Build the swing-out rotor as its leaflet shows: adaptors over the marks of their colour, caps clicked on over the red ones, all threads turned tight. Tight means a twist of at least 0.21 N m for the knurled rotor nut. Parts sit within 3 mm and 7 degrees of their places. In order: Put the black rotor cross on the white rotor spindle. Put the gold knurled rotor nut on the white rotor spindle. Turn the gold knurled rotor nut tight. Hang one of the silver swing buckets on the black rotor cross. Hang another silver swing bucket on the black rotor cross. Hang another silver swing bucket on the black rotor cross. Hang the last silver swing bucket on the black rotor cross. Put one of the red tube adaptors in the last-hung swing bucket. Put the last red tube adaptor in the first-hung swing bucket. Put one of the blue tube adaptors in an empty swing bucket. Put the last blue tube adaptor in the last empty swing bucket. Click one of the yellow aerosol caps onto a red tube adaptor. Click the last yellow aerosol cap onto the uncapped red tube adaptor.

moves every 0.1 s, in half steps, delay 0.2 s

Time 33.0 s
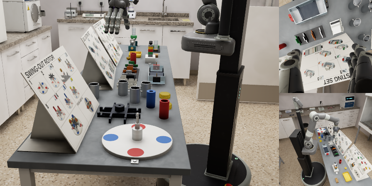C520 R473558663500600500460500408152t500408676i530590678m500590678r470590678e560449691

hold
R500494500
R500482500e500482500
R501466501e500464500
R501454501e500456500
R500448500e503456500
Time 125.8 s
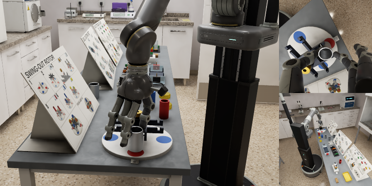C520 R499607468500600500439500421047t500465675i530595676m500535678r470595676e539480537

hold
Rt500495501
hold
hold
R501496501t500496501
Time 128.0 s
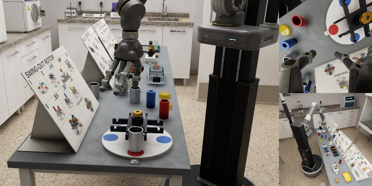C520 R490593534499600499449499414057t500458676i530624657m500539678r470624657e536447579

R483500623501494499500
R484500621500494500500
R484500621500494500500
R484500621503494500500
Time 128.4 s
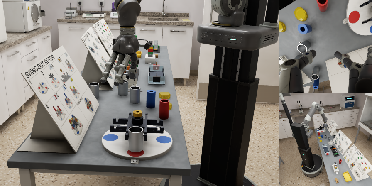C520 R486593561500600499453499412057t500458676i530624657m500539678r470624657e536443594

R483502620503496500500
R485506615500496500500
R486516603500496500500
R489524585501496499500
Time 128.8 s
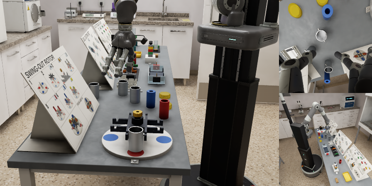C520 R483593587499600500457499410057t500458676i530624657m500539678r470624657e536443609

R491524555
R495518532501498501500
R498510515
hold
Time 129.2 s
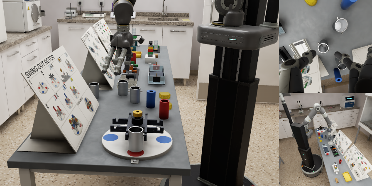C520 R481598604500600499460500409057t500458676i530624657m500539678r470624657e533446616

hold
hold
hold
R500502500
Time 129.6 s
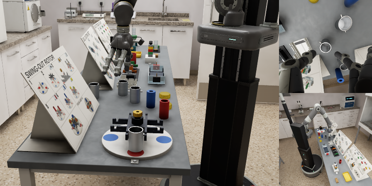C520 R481598605500600500460500408057t500458676i530624657m500539678r470624657e533446616

R500508500
R500518500
R501528499
R501536499
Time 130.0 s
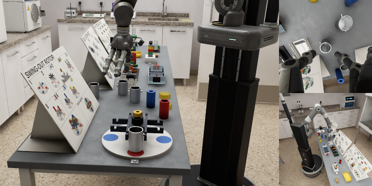C520 R481600605499600500460500408057t500458676i530624657m500539678r470624657e532447616

R500538500
R501536501
R501530501t500504500m500496500
R501520499t500505500
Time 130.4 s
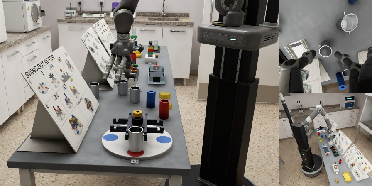C520 R481609605500600500460500408057t500458676i530624657m500539678r470624657e527452615

R501512499t500505500m500496500
Rt500505500m500496500
Rt500505500m500496500
Rt500505500m500496500
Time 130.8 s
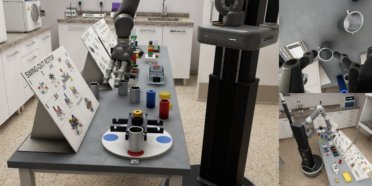C520 R481612605500600500460500408048t500463676i530624657m500535678r470624657e525454615

R500500500t500501500m500501500
Rt500511497i500497502m500483495r500498502
Rt500523492i500493506m500465487r500494505
R500498500t500532487i500492506m500453478r500493506
R500490500i500492506r500492506
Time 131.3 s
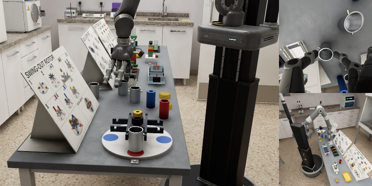C520 R481612605499600500460500408042t500467676i530622659m500532677r470623658e525454615

R501480499t500532487i500492506m500453478r500492506
R503462494t500531488i500492505r500492506
R505444487500496500500i500492505r500492505
R508432468500492500500i500492505r500492505
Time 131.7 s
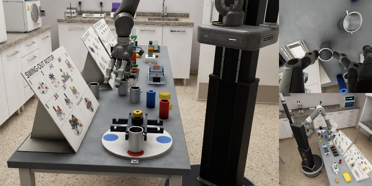C520 R481609605499600500460500408040t500468675i530612666m500531677r470613666e528451615

R517432448500488497500i500492505r500492505
R524444423500482497500i500492505r500492505
R527460403500476500500i500492504r500492504
R533478392500474500500e517486460
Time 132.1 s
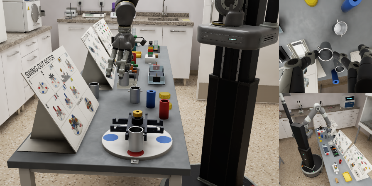C520 R484595596500600500467500406040t500468675i530602673m500531677r470604672e537442611

R535490385500474500500
R535498385500472500500i500498501r500497501
R535500385499472499500
R537500384499472499500
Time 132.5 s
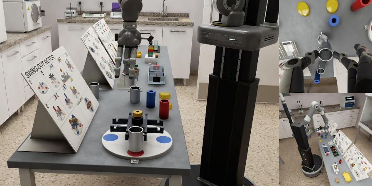C520 R491590572499600500486500401040t500468675i530596676m500531677r470597675e540440600

R538498385499472499500
R535498385500472500500
R535500385500474500500
R535500385497474500500
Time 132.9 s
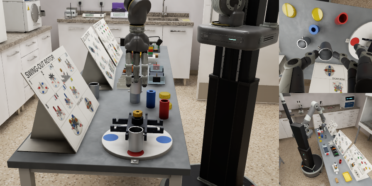C520 R499590546500600500508500400040t500468675i530595676m500531677r470595676e539442588

R537500387497472500500
R537498387499472501500
R537498387500472500500
R535500385500472500500
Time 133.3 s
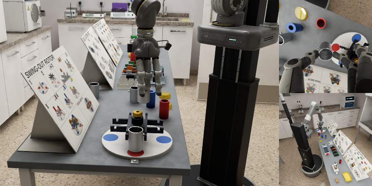C520 R507590521500600500529500404040t500468675i530595676m500531677r470595676e539447575

R532500391499474501500
R530498406497478500500
R525498424497482500500
R516500450499486501500
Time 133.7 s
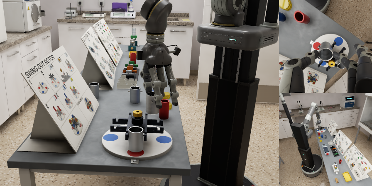C520 R514590496500600500548500412040t500468675i530595676m500531677r470595676e539453562

R510502469499492501500
R503500486e493510496
hold
R499498501
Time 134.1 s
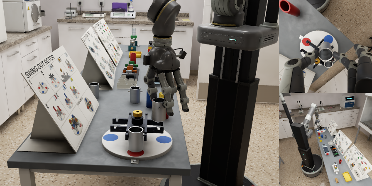C520 R518591486500600500555500417040t500468675i530595676m500531677r470595676e538457558

hold
hold
R500502500501502499500
R499506501
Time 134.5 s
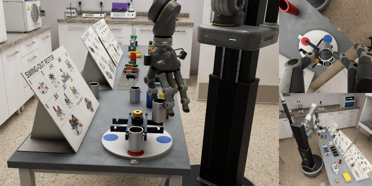C520 R518591486500600499555499417040t500468675i530595676m500531677r470595676e538456558

R499512499500502500500
R500516500
R500516500
R500514500
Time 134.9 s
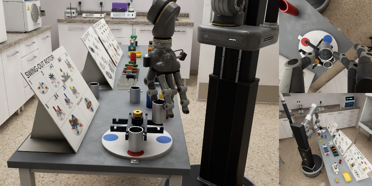C520 R517593486500600500554500416040t500468675i530595676m500531677r470595676e537458557

R500516500
R500520500
R500528500
R500534500
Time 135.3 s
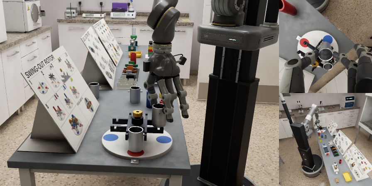C520 R517597486500600500554500416040t500468675i530595676m500531677r470595676e536460556

R500536500
R499532501
R499526501
R501518501
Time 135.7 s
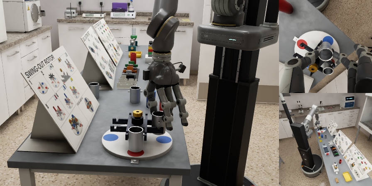C520 R517604486500600500554500416040t500468675i530595676m500531677r470595676e535465553

R501508501
hold
hold
R500502500t500516495m500474492
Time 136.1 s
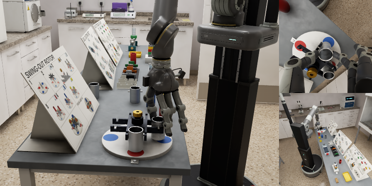C520 R517607486500600500554500416040t500468675i530595676m500531677r470595676e534466552

Rt500499500m500499500
Rt500498500m500501500
Rt500498500m500502500
Rt500498500m500503500
Rt500498500m500502500
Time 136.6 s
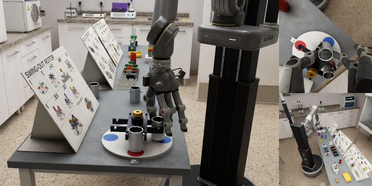C520 R517607486500600500554500416045t500466675i530595676m500534678r470595676e534466552

Rt500498500
Rt500498500
Rt500498500
Rt500498500m500502500
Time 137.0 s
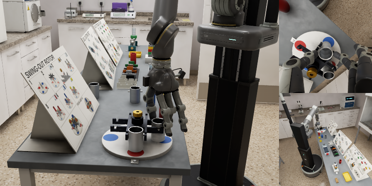C520 R517607486500600500554500416047t500465675i530595676m500535677r470595676e534466552

hold
Rt500498500
hold
R500496500
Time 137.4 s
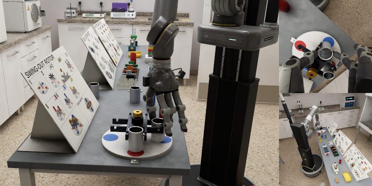C520 R517607486500600500554500416049t500464675i530595676m500536677r470595676e534466552

R500488500
R499472501t500496501i500513493m500503501r500514493
R497456506i500519489r500517491
R489454518i500519488r500517490
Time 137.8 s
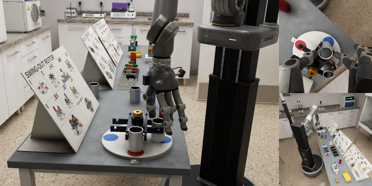C520 R517604486500600500554500416052t500462675i530598675m500537678r470598675e535464553

R478464535500498500500i500517488r500516489
R461478555500496500500r500513490
R448492576501494499500i500508494r500509493
R440498591501494499500
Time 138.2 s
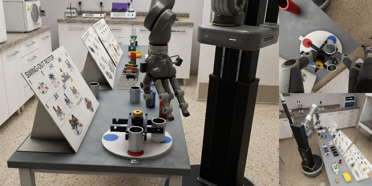C520 R512597493499600499555500417056t500459676i530621660m500539678r470621661e535458561

R434500600500494500500r500504496
R431500602500494500500r500503497
R431500602501494499500r500503497
R433500601500494500500r500504496
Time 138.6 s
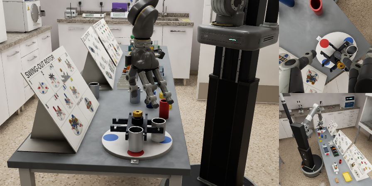C520 R498596515500600499559499420056t500459676i530624657m500539678r470622659e530455575

R433500601500494500500
R433500604501494501500
R430500604501494501500e481506567
R431500602501494499500r500503497e481510570
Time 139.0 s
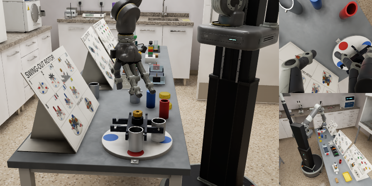C520 R483596537500600499564499423056t500459676i530624657m500539678r470622659e526454590

R433500601501494499500e484512565
R431502602501494501500
R433500601501494501500r500505496
R433500601500494500500
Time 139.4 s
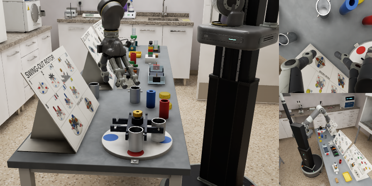C520 R468596560500600500567500426056t500459676i530624657m500539678r470621660e522457605

R433500601500494500500r500503497
R439502593500494500500
R448504579501496501500
R461506558501498501500
